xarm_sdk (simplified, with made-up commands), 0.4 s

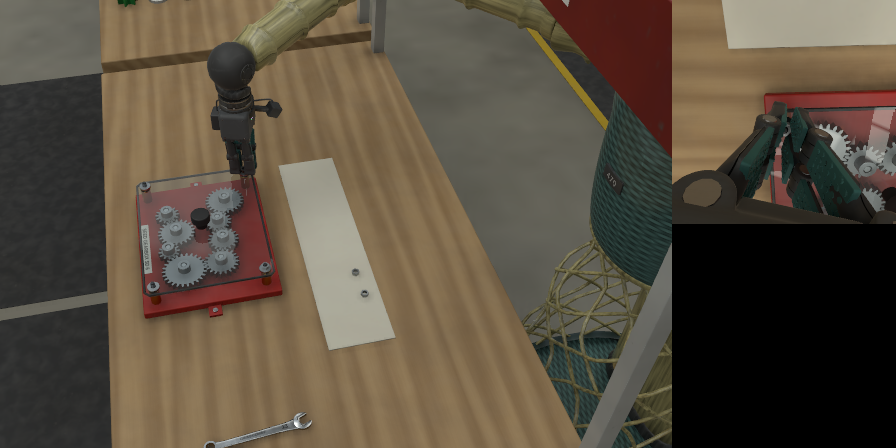R 823 -320 77, -1 1 -100, 31 95 1, 8. Base. Camera 904 878 1090, -16 -69 -71, -98 22 0
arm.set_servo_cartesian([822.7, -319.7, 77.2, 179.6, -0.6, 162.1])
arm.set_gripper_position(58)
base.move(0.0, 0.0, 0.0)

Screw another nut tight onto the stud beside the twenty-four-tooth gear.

arm.set_servo_cartesian([822.2, -319.1, 76.7, 180.4, -0.5, 123.8])
arm.set_gripper_position(0)
